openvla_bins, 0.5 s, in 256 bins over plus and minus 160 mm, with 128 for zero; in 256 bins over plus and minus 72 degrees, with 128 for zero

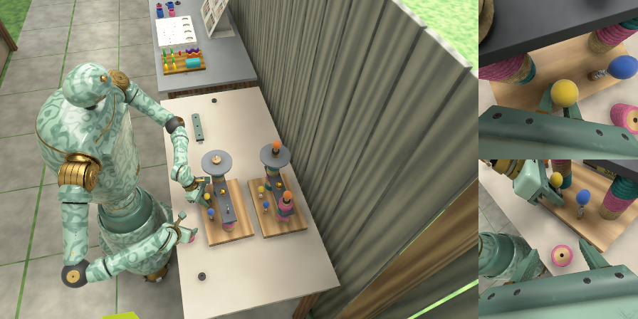R -220 279 1322, 21 0 98, 94 26 -20, 78. L -144 196 1455, 47 66 58, -33 74 -58, 18. Base. Camera 1309, 0 -62 -79

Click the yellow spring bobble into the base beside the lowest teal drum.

128 128 128 128 128 128 181 128 135 137 128 128 128 18 128 128 128
